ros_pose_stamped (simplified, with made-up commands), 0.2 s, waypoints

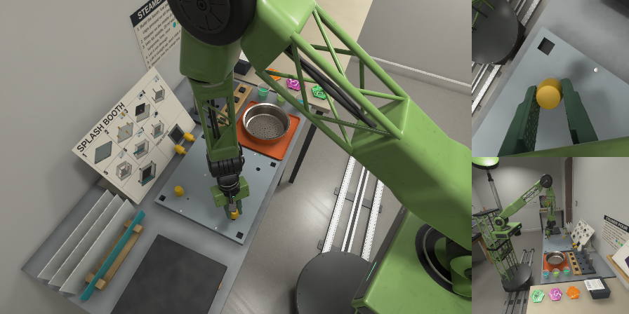R 569 186 66, -30 16 -94, 47 88 0, 29. Base. Camera 372 441 938, 33 -42 -84, -77 -64 2
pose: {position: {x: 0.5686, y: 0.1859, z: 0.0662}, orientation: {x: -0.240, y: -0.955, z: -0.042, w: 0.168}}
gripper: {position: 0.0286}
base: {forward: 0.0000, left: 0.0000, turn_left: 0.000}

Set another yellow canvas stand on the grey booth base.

pose: {position: {x: 0.5693, y: 0.1867, z: 0.0518}, orientation: {x: -0.240, y: -0.956, z: -0.040, w: 0.164}}
gripper: {position: 0.0002}
base: {forward: 0.0000, left: 0.0001, turn_left: 0.000}
